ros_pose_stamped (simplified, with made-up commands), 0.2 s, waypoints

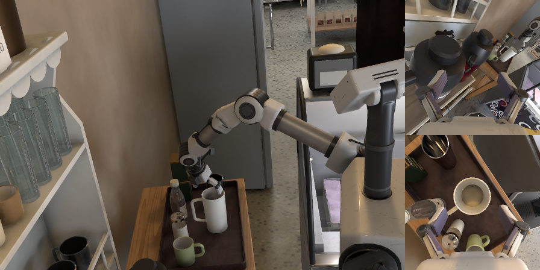R 623 -438 1060, -13 -37 -92, -95 33 0, 96. L 540 275 1152, 61 -70 -37, -56 -71 43, 96. Camera 134 1025 2081, 28 -85 -46, -96 -25 -12
right_pose: {position: {x: 0.6229, y: -0.4385, z: 1.0604}, orientation: {x: 0.568, y: -0.798, z: 0.117, w: 0.164}}
right_gripper: {position: 0.0960}
left_pose: {position: {x: 0.5402, y: 0.2746, z: 1.1517}, orientation: {x: 0.812, y: -0.153, z: 0.442, w: 0.348}}
left_gripper: {position: 0.0960}

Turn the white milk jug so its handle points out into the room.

right_pose: {position: {x: 0.6241, y: -0.4433, z: 1.0504}, orientation: {x: 0.568, y: -0.798, z: 0.117, w: 0.165}}
left_pose: {position: {x: 0.5411, y: 0.2746, z: 1.1515}, orientation: {x: 0.812, y: -0.153, z: 0.443, w: 0.347}}
